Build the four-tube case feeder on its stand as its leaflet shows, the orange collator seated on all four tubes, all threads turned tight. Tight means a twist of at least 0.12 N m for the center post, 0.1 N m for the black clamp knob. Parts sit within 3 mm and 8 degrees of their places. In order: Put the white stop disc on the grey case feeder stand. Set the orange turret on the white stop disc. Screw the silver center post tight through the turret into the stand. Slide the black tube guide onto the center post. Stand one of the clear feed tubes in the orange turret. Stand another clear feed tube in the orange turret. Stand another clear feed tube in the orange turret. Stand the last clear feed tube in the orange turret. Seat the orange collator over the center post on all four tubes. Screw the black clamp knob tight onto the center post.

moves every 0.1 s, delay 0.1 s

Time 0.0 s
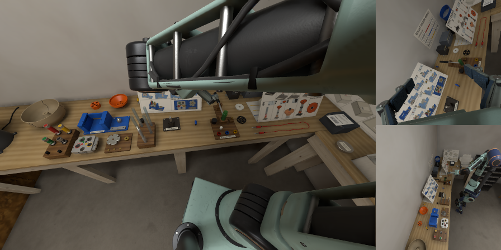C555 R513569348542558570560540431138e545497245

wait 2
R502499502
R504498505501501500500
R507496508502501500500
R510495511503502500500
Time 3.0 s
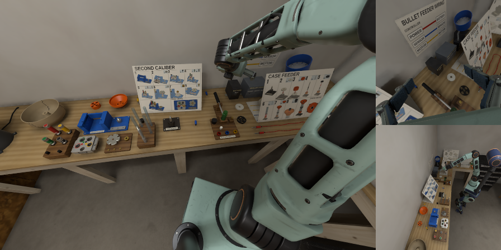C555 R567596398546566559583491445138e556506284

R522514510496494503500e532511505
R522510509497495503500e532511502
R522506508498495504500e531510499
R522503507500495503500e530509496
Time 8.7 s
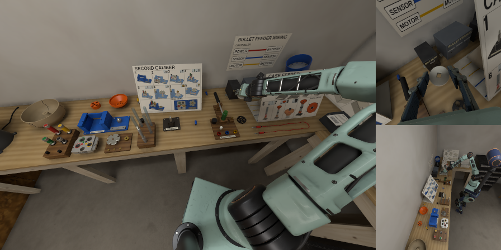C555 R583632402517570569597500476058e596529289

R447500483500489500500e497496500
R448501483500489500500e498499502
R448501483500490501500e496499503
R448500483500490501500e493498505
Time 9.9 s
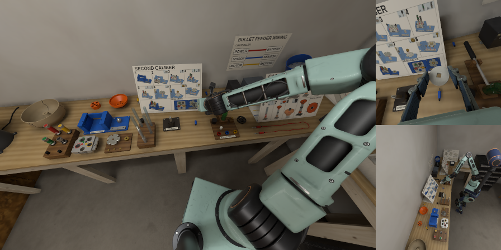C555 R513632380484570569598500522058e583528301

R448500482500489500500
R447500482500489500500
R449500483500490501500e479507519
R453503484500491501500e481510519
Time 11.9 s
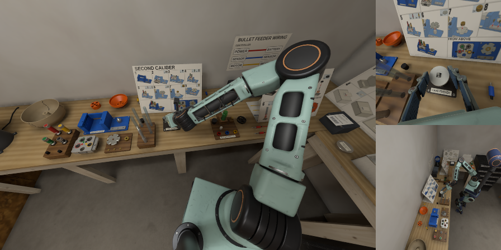C555 R475646369467570564589500546058e567543322

hold
R501510500
R501519500
R501518499
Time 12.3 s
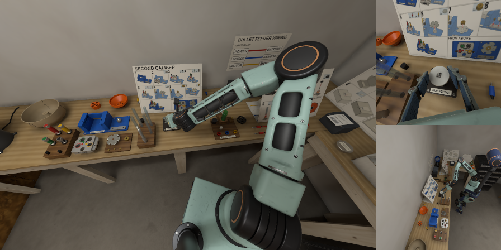C555 R475649369467570563589500546058e567547325

R501512499e500513506
R501506499e500507503
R501503499499500499500e500502501
hold
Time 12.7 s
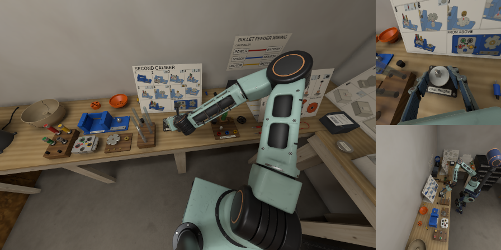C555 R475652369467570564589500546058e567550326

hold
R501502499499500500522
hold
hold
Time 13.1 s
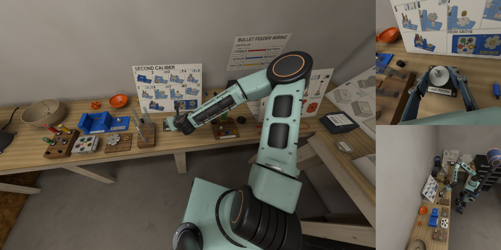C555 R475653369467570563589500546064e567551326

hold
hold
hold
R500489500
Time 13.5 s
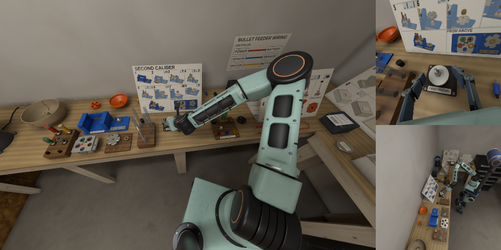C555 R475653369467570563589500546080e567550326

R500476501
R500464500
R500457501e499459473
R500454501e499459469
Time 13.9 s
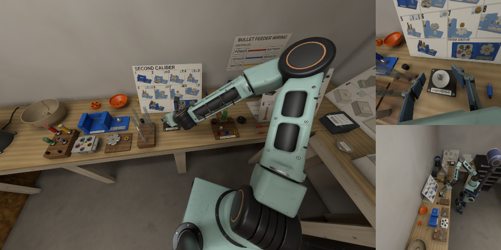C555 R475639369467570563589500546080e567536318

R500453501e498459466
R500452500e496460462
R500454500e495463460
R500456501e493467459
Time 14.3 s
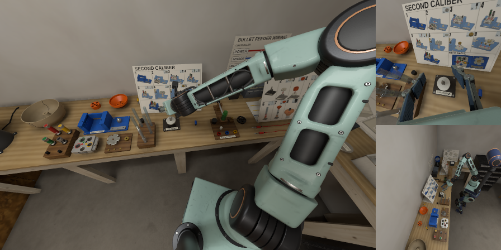C555 R475618369467570563589500546080e566519302

R500458501e492471461
R500468501e494480471
R500480500e497489482
R499490501e499496491
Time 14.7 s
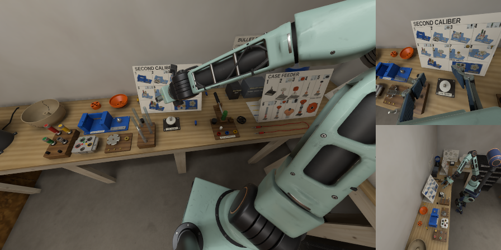C555 R475604369467571563589500546080e563510288

Re499499497
hold
R501500500
hold
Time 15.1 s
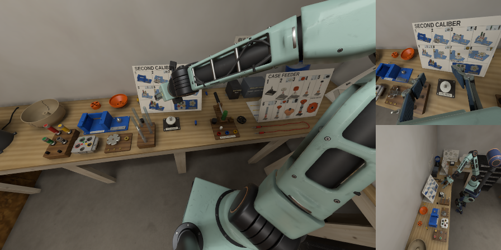C555 R475603369467570563589500546080e563509287

hold
B499502502
B499507507
B498512512
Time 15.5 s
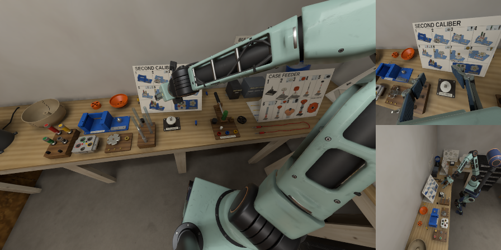C555 R475603369467570563589500546080e563509287

B496516516
B495520520
B494524524
B493527528
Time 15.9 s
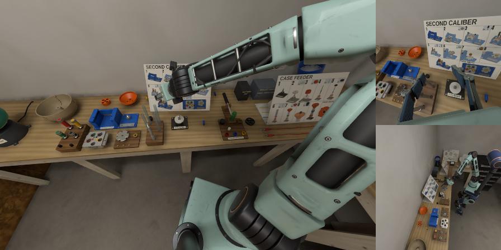C555 R475603369467570563589500546080e563509287

B492530531
B492533534
B491534535
B491535536
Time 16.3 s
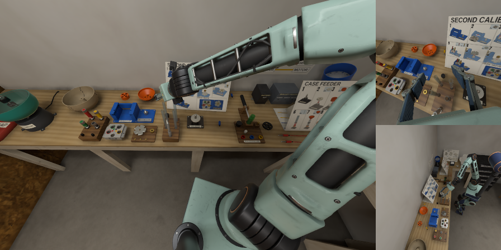C555 R475603369467570563589500546080e563509287

B490537538
B490537538
B491537538
B491536537
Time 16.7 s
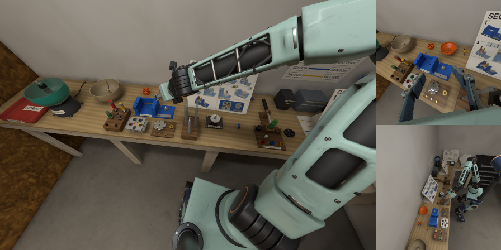C555 R475603369467570563589500546080e563509287

B491534535
B492531532
B493529529
B494526527
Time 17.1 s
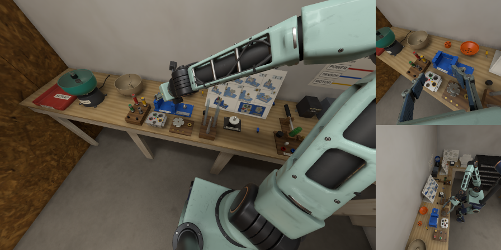C555 R475603369467570563589500546080e563509287

B494522523
B495518519
B497514514
B498509509
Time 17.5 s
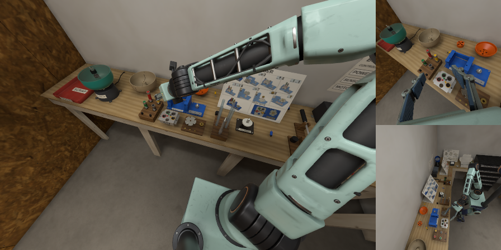C555 R475603369467570563589500546080e563509287

B499505505
hold
hold
hold
